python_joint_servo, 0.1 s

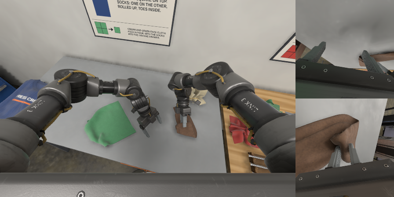R joints 75 2 -138 50 -73 44 36, 437 -216 857, -63 -9 -77, -77 -12 63, 23. L joints 70 7 -106 81 -52 8 31, 401 -36 878, -33 -38 -86, 74 -67 1, 100. Torso joints 876. Base. Head 0 54. Camera 123 0 1561, 58 0 -81, 0 -100 0
right.servo_j([1.310, 0.033, -2.411, 0.869, -1.280, 0.775, 0.630])
right.gripper.move(0.023)
left.servo_j([1.216, 0.119, -1.858, 1.422, -0.913, 0.147, 0.541])
left.gripper.move(0.100)
torso.move(0.876)
base.move(0.000, 0.000, 0.000)
head.move(0.001, 0.950)

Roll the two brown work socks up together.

right.servo_j([1.329, 0.058, -2.371, 0.916, -1.280, 0.727, 0.655])
right.gripper.move(0.027)
left.servo_j([1.216, 0.117, -1.858, 1.422, -0.914, 0.147, 0.542])
head.move(0.002, 0.949)
